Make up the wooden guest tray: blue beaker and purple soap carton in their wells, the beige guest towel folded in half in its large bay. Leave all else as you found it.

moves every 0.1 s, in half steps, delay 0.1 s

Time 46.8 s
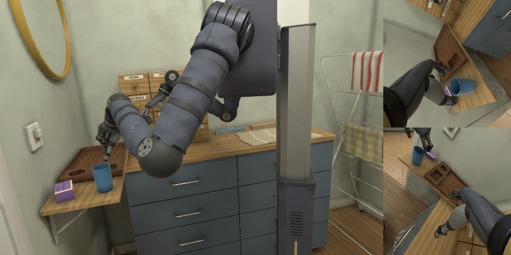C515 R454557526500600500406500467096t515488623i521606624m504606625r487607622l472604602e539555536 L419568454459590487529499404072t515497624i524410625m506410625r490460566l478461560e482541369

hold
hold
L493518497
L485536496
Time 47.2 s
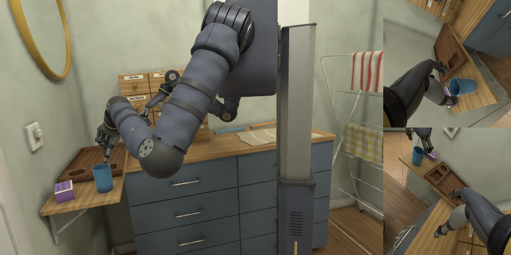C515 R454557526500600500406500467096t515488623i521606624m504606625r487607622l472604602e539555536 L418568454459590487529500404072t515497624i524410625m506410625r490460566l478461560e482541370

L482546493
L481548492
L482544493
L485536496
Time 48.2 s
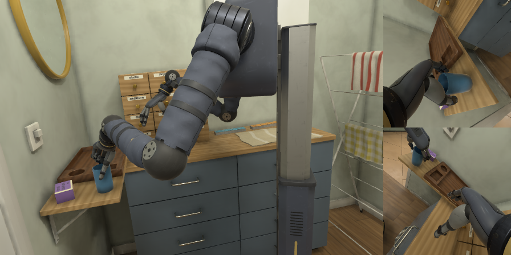C515 R454557526500600500406500467096t515488623i521606624m504606625r487607622l472604602e539555536 L412582452459590487529500404072t515497624i524410625m506410625r490460566l478461560e484542371

Lt500493500m500505500
Li500505500
Lt500494500i500505500m501505500
Lt500495500i500505500m501505500
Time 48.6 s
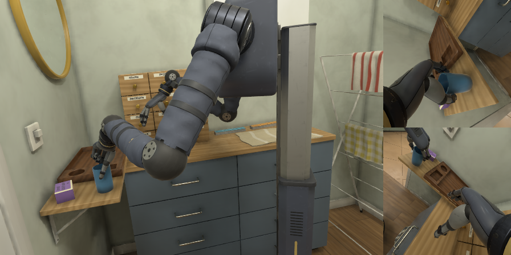C515 R454557526500600500406500467096t515488623i521606624m504606625r487607622l472604602e539555536 L412582452459590487529500404061t515491624i524414625m506415625r490460566l478461560e484542370

Lt500500501i500505500m500505500
Lt500501500i500500499m500505500
Lt500495500i500501500m500501500r500500499
Lt501486499i500503500m500503499r500500497l501500498
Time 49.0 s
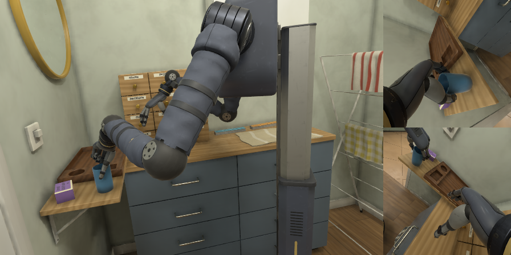C515 R454557526500600500406500467096t515488623i521606624m504606625r487607622l472604602e539555536 L412582452459590487529500404057t515491624i524418625m506419625r490460566l478461560e484542370

Lt501480498i499508500m500506498
Lm500508498r500500497l501500497
Lt501482497i499510499m500510498r500500497
L500496500r500500497l501500498
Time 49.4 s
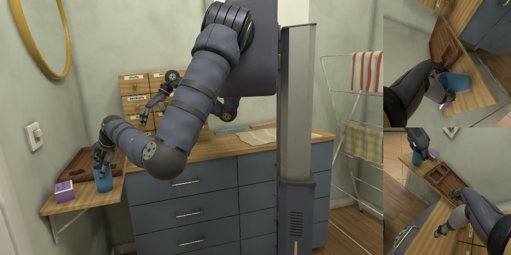C515 R454557526500600500406500467096t515488623i521606624m504606625r487607622l472604602e539555536 L412582452459590487529500404054t515487624i524417625m506418625r490460563l479461557e484542370

L502476504i499510499r500500497l500500498
L500454510r500500497l500500498
L488440521
L472438532r500499497l500499498
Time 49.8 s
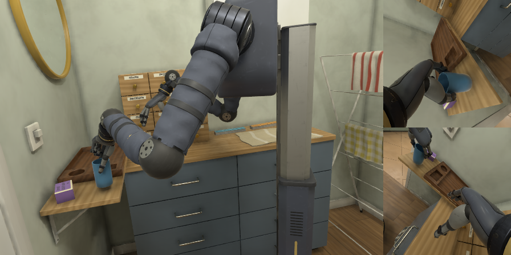C515 R454557526500600500406500467096t515488623i521606624m504606625r487607622l472604602e539555536 L412576453459590487529500404054t515487624i524418625m507419625r490460560l479460554e482542371

L449458544
L432484553
L424498557t500482498r499499499l500499498
L422500556
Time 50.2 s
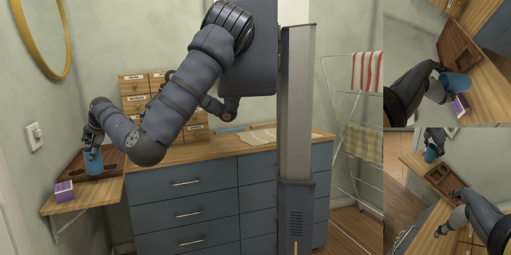C515 R454557526500600500406500467096t515488623i521606624m504606625r487607622l472604602e539555536 L400569463459590487530500404054t515487624i524418625m507419625r491459557l479459553e472539381

L423500554
L423500554r500499499l500499499
L425502552
L430506549
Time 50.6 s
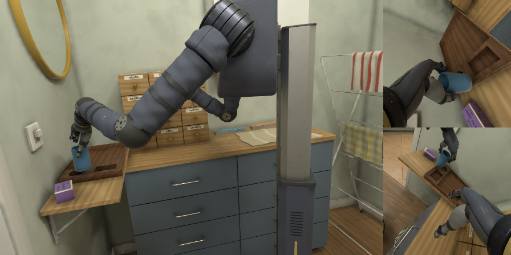C515 R454557526500600500406500467096t515488623i521606624m504606625r487607622l472604602e539555536 L382569475459590487530499404054t515487624i524418625m507419625r490458556l478458551e462533398

L451518532
L472528516
L488522503
hold
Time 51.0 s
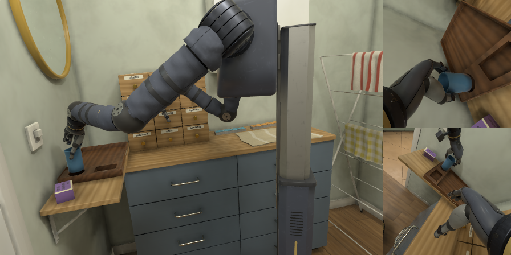C515 R454558526500600500406500467096t515488623i521606624m504606625r487607622l472604602e539555536 L373574481459590487529499404054t515487624i524418625m507419625r490458556l478458551e457526412

hold
hold
hold
L503504500
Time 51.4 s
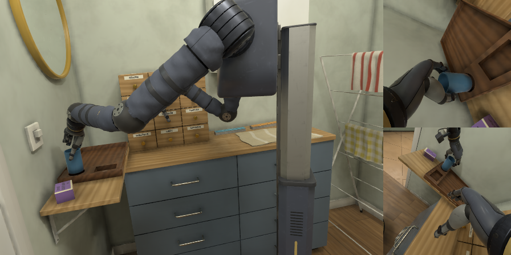C515 R454557526500600500406500467096t515488623i521606624m504606625r487607622l472604602e539555536 L373574481459590487529500404054t515487624i524418625m507419625r490458556l478458551e457527412

L504508495
L503508497
L501508498
L502510501
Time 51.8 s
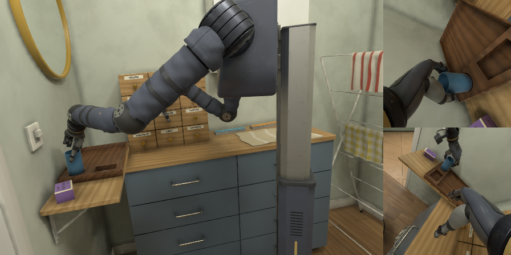C515 R454557526500600500406500467096t515488623i521606624m504606625r487607622l472604602e539555536 L373576481459590487529500404054t515487624i524418625m507419625r490458556l478458551e458527412

L502512501
L500510500
L500510500
L500510500
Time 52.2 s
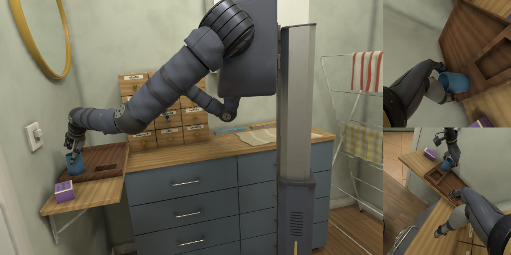C515 R454557526500600500406500467096t515488623i521606624m504606625r487607622l472604602e539555536 L373578481459590487529500404054t515487624i524418625m507419625r490458556l478458551e458528413

L501510498
L501510498
L500508500
L500504500
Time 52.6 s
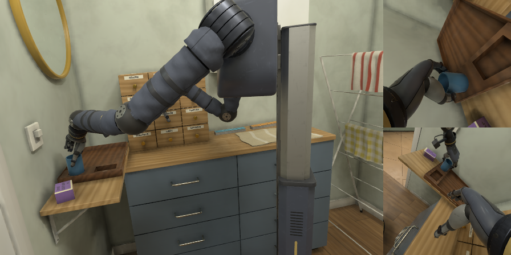C515 R454557526500600500406500467096t515488623i521606624m504606625r487607622l472604602e539555536 L373581481459590487529500404054t515487624i524418625m506419625r490458556l478458551e458528413

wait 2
Lt501491499i500505500m500504499
Lt501500500i501500500m500501500
Lt500502500i500498500m500499500
Lt500502500i500497500m500497500
Lt500503500i499496500m500496500
Lt500508500i500493500m500492500r500501502l500501501
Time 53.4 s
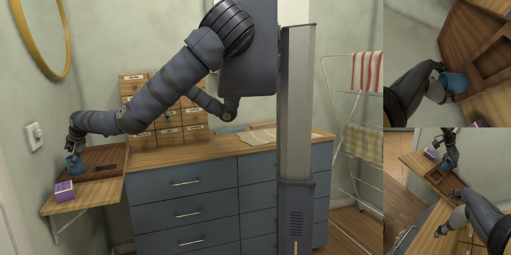C515 R454557526500600500406500467096t515488623i521606624m504606625r487607622l472604602e539555536 L373581481459590487529500404058t514490624i524416625m506417625r490458556l478458551e459528413

Lt500515500i500485500m500485500r500503503l501503503
Lt501518499i500486500m500482500r500501506l500501504
Li500491500r500501504l501502504
Li500496500r500500503l501501506
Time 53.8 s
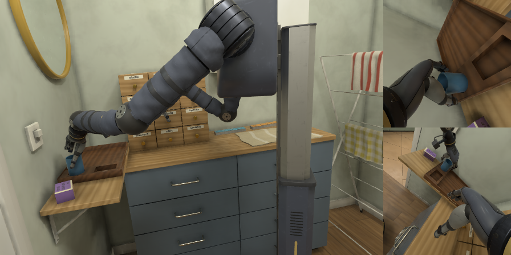C515 R454557526500600500406500467096t515488623i521606624m504606625r487607622l472604602e539555536 L373581481459590487529500404087t514504624i524401625m506402626r490460559l478460553e459528413

Lt500502500i500497500r500500502
Lr500500502
Lr500500502
Lr500500502
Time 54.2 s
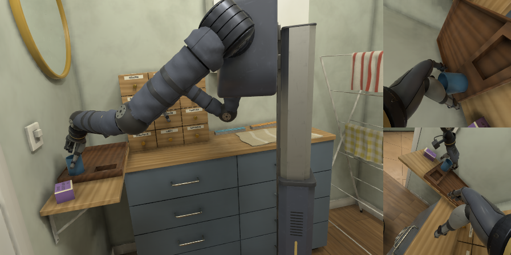C515 R454557526500600500406500467096t515488623i521606624m504606625r487607622l472604602e539555536 L373581481459590487529500404096t515511623i524397625m506396625r490460563l479461559e459528413

L502498501r500500502
hold
L506490499
L513474503
L520458503
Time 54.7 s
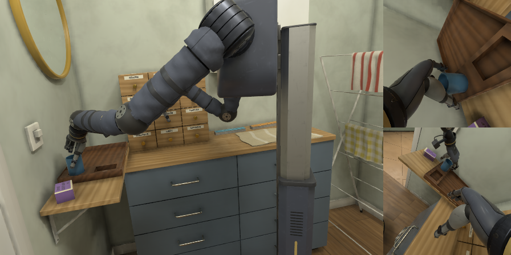C515 R454557526500600500406500467096t515488623i521606624m504606625r487607622l472604602e539555536 L373580481458590487529500404096t515510624i524398626m506396625r490460566l479461559e459528413

L527444501501498498500
L526446480503494493500
L520462447504488485500
L510482421506482479500
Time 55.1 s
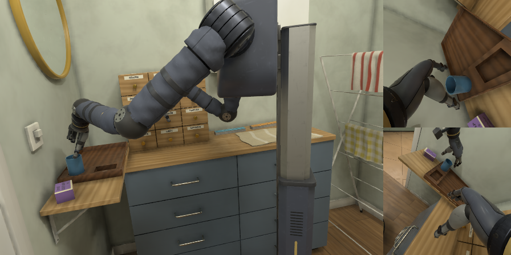C515 R454557526500600500406500467096t515488623i521606624m504606625r487607622l472604602e539555536 L379569480460591488531501405096t515510624i524398626m506396625r490460566l479461559e459530407

L503498407509482479500
L500512410508484481500
L500526420505488484500
L498536432503492490500
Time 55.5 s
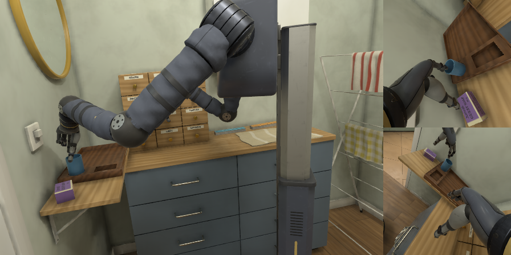C515 R454557526500600500406500467096t515488623i521606624m504606625r487607622l472604602e539555536 L381568461475596489543501410096t515510624i524398626m506396625r490460566l479461559e461531394

L495544442502494494500
L495544455
L495538468
L496524479
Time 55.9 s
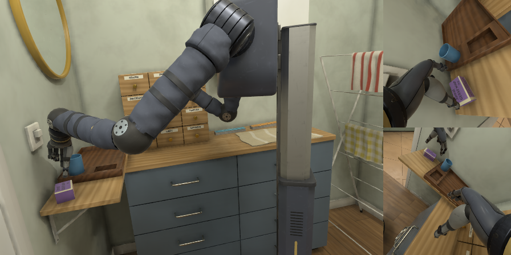C515 R454557526500600500406500467096t515488623i521606624m504606625r487607622l472604602e539555536 L380577449481598490547500412096t515510624i524398626m506396625r490460566l479461559e464533387

L499510492
L501502498
hold
hold
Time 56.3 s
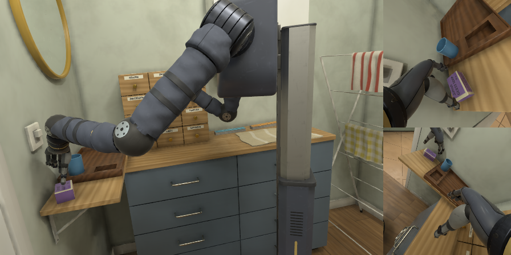C515 R454557526500600500406500467096t515488623i521606624m504606625r487607622l472604602e539555536 L380581446481598490547500412096t515510624i524398626m506396625r490460566l479461559e465534386

L498514499
L497528497
L495536496
L494538495
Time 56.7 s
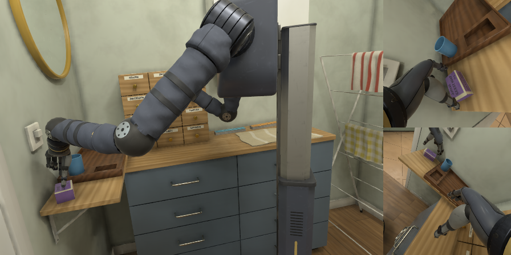C515 R454557526500600500406500467096t515488623i521606624m504606625r487607622l472604602e539555536 L380584446481598490547500412096t515510624i524398626m506396625r490460566l479461559e465534387

L495534496
L497526497501500498500
L498514499
hold
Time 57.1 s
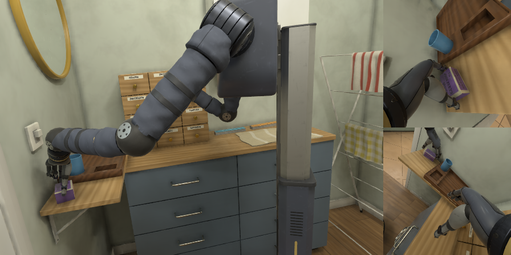C515 R454557526500600500406500467096t515488623i521606624m504606625r487607622l472604602e539555536 L379591445482598490547500412096t515510624i524398626m506396625r490460566l479461559e465535390

L500500500
hold
Lt500494501i500502500m500504500
Lt500493501i500503500m500505500
Li500498499m500505500
Lt500501500m500505500
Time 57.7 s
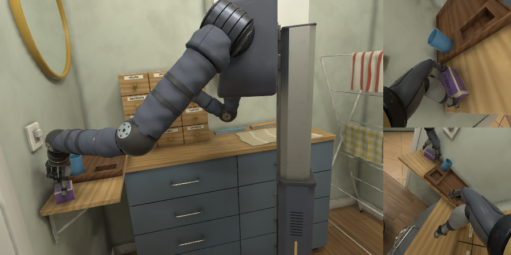C515 R454557526500600500406500467096t515488623i521606624m504606625r487607622l472604602e539555536 L378592445482598490547500412091t515506624i523401626m506399625r490460566l479461559e465535390

Lt500501500m500505500
Lm500505500
Lm500505500
Lm500505500
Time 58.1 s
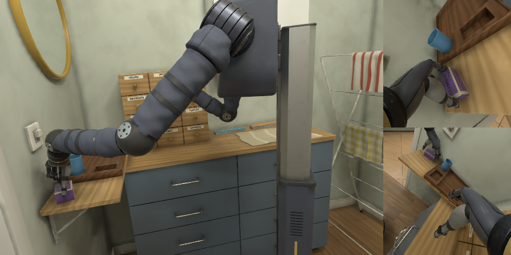C515 R454557526500600500406500467096t515488623i521606624m504606625r487607622l472604602e539555536 L378592445482598490547500412089t515507624i523400626m506406625r490460566l479461559e465535390

Lm500501500
Lt500494501i500498499m500502500
Lt500488502i500501500m500504500r500499498l500499498
Lt500485503i500502501m500506500r500500497l501500497
Lt500486502m500507500
Li500502501r500500497l501500497
L500498500t500489501m500509499r500500497
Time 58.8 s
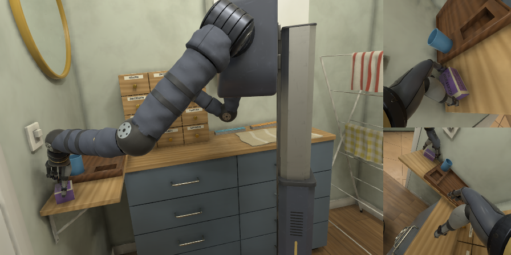C515 R454557526500600500406500467096t515488623i521606624m504606625r487607622l472604602e539555536 L378592445482598490547500412084t515503625i523402627m506406625r490460563l479461557e465535390

L502476501l500500498
L507452503500498500500r500500497l500500498
L521438509499490502500
L534442515500482500500m500508500r500499497l500499498
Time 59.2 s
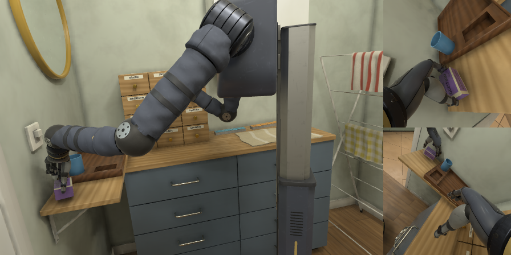C515 R454558526500600500406500467096t515488623i521606624m504606625r487607622l472604602e539555536 L379586445482598490548500412083t515503625i523403627m506407625r490460560l479461554e465535388

L538464520500474500500
L540488524498470499500
L542498528498468499500i500501500r499499499l500499499
L540498527500466500500
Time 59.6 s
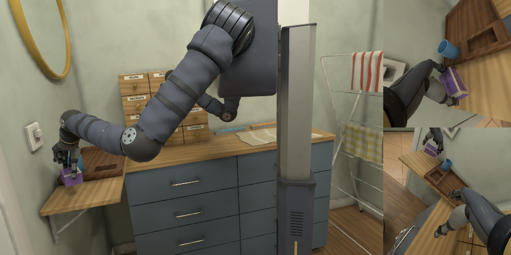C515 R454557526500600500406500467096t515488623i521606624m504606625r487607622l472604602e539555536 L387578449484598487563500422083t515503625i523403627m506407625r491459557l479460552e470538386

L541500525500466500500
L541500525500466500500r500498499l500499499
L540498527500466500500
L537498527500466500500
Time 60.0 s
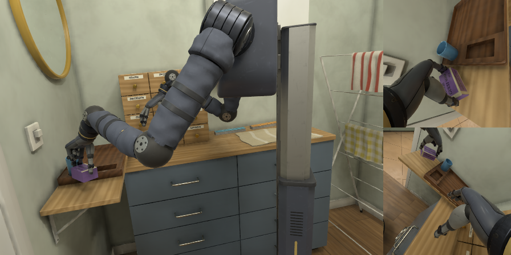C515 R454557526500600500406500467096t515488623i521606624m504606625r487607622l472604602e539555536 L396578454488598483581500441083t515504625i523403627m506407626r490458556l478459551e476544391

L532500531500466500500
L524498534502466501500e507508542
L513500541503466503500e493498541
L504500547506468502500e483490543
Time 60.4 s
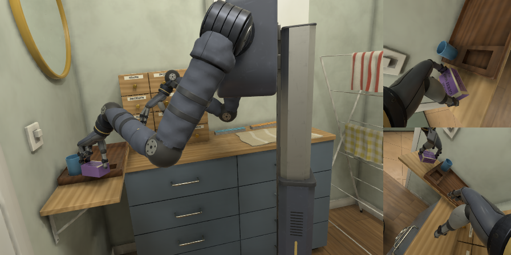C515 R454557526500600500406500467096t515488623i521606624m504606625r487607622l472604602e539555536 L403578461492598482593501464083t515504625i523403627m506407626r490457556l478458551e479548400

L496498550507468503500e480486551
L492498552506468505500e485486560
L493500553506468505500e493486569
L495500555507468503500e496484572
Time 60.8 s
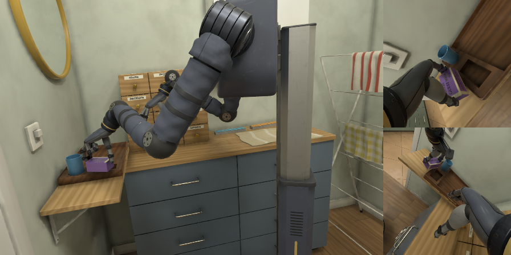C515 R454557526500600500406500467096t515488623i521606624m504606625r487607622l472604602e539556536 L403578472494599484599505489083t515504625i523403627m506407626r490457556l478458551e476545411

L494498552507468503500e490476567
L494500549507470503500e483470556
L494512536505478504500e483474537
L498522522503486503500e487482520
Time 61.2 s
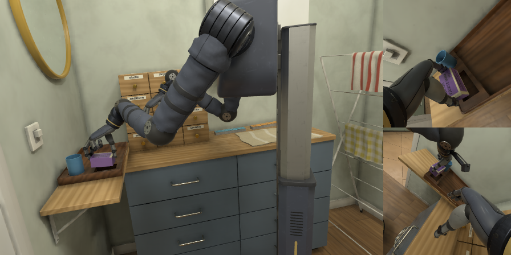C515 R454557526500600500406500467096t515488623i521606624m504606625r487607622l472604602e539555536 L401578484494599489599507514083t515504625i523403627m506407626r490457556l478458551e474540425

L501516508e491490508
L500504500500498500500
hold
hold
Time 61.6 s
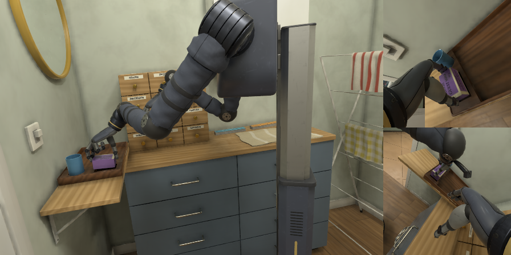C515 R454557526500600500406500467096t515488623i521606624m504606625r487607622l472604602e539555536 L401582487494599489598508520083t515504625i523403627m506407626r490457556l478458551e472537428

L500500500503500500500
L498500499509502505500t499488502i501499500e496508476
L500498497515506507500e493510461
L501500496512504504500
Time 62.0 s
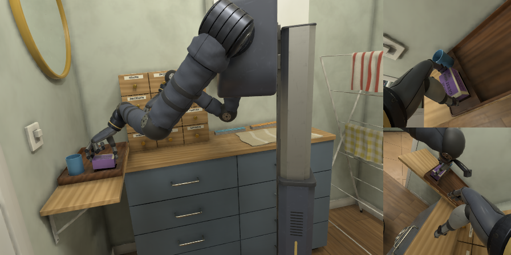C515 R454558526500600500406500467096t515488623i521606624m504606625r487607622l472604602e539555536 L400582487493599492598509520083t515504625i523403627m506407626r490457556l478458551e471538426

L500506497
L500510500i500502500m500509499
L502508501
L506504499
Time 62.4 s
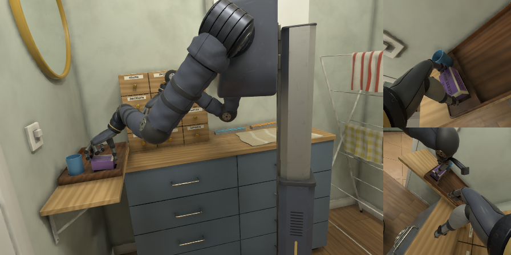C515 R454557526500600500406500467096t515488623i521606624m504606625r487607622l472604602e539555536 L400583486491600498598510519083t515503625i524402627m506406626r490457556l478458551e471539422

L509502495
L509500492
L508500493
L505504497497500497500
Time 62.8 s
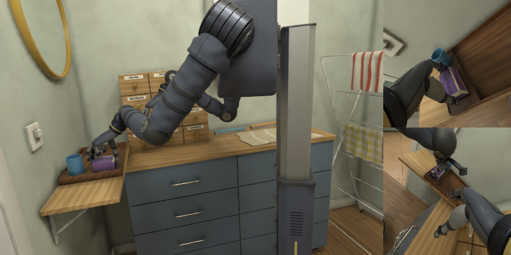C515 R454557526500600500406500467096t515488623i521606624m504606625r487607622l472604602e539555536 L402584486491600498598510519083t515502625i524403627m506406625r490457556l478458551e472540421

L500508500494500495500
L496508505492500494500
L493510505493500492500e485482519
L493508505493500492500e482480516
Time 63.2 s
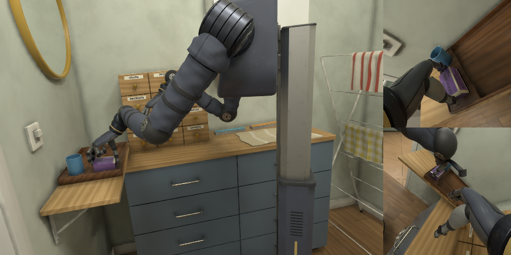C515 R454557526500600500406500467096t515488623i521606624m504606625r487607622l472604602e539555536 L402585486494600494598507519083t515502625i524403627m506406625r490457556l478458551e472539423

L493508505492500494500e486480517
L493508505494500495500e489482517
L493506505494500495500e490482515
L496508502e491486511
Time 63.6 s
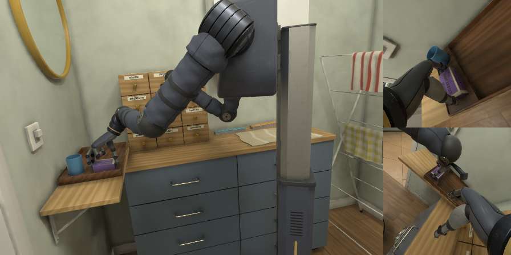C515 R454557526500600500406500467096t515488623i521606624m504606625r487607622l472604602e539555536 L401588486499599489598503519083t515502625i524403627m506406625r490457556l478458551e468535427

L497508500e493490502
L498510499t500491501e494494498
L498508499e494496498
Le494498498
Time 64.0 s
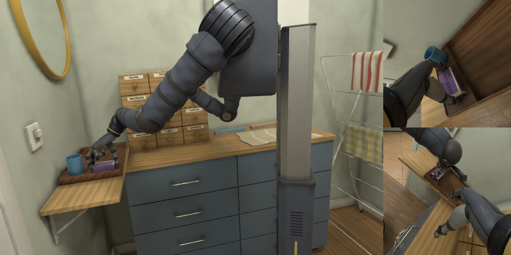C515 R454557526500600500406500467096t515488623i521606624m504606625r487607622l472604602e539555536 L400589487500599487598502519083t515503625i524403627m506406625r490457556l478458551e467533429

hold
L500502500
hold
Lt499491501m500508500
Lt500496500m500503500
L500500500t500501500i500499500m500499500
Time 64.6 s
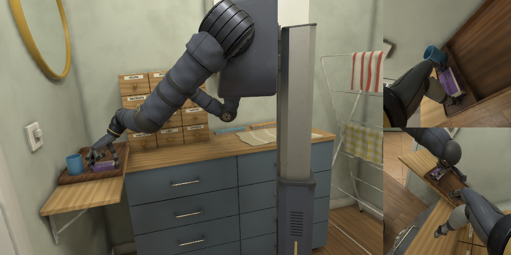C515 R454557526500600500406500467096t515488623i521606624m504606625r487607622l472604602e539556536 L400590487500599487598502519083t515503625i524404627m506406625r490457556l478458551e466532428

L500498500t500502500i500498500m500498500e491492495
L500496500t500503500i500497500m500497500e487488494
L499482502t500504499i500497499m500496500
L499464504t500505499i500496499m500490500r500501504l500501503
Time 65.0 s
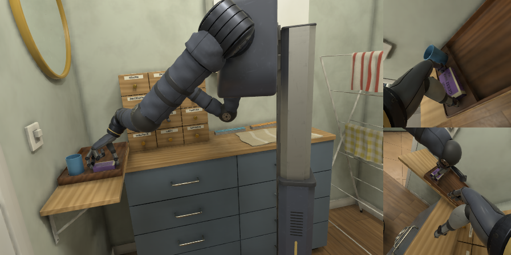C515 R454557526500600500406500467096t515488623i521606624m504606625r487607622l472604602e539555536 L400589487500599487598502519089t515506625i524401626m506404625r490457556l478458551e465531428

L503444505501502498500i500495498
L507430503i500494498r500502507l501502506
L519426489503506500500t500501500i500496499l500501503
L534430476503510500500i500495499r500499503l500500503
